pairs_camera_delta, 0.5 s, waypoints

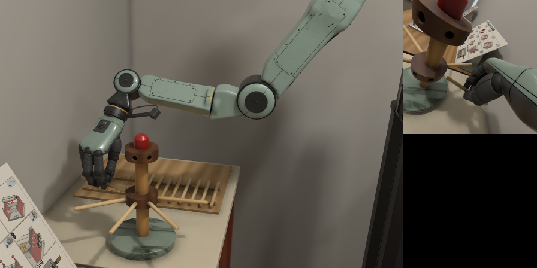R -253 121 1244, -6 95 31, -50 24 -83, 4, tips 19 44 149, 31 68 150, 8 68 150, -14 51 67. Camera 712, 3 -93 -36

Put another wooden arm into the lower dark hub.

position x=+2 y=+2 z=-4 rotation rx=-0.1 ry=-1.0 rz=+0.0 grip=-4 thumb thumb_x=+2 thumb_y=+21 thumb_z=-8 index index_x=-2 index_y=-10 index_z=-4 middle middle_x=-1 middle_y=-10 middle_z=-5 ring ring_x=+0 ring_y=-1 ring_z=+1
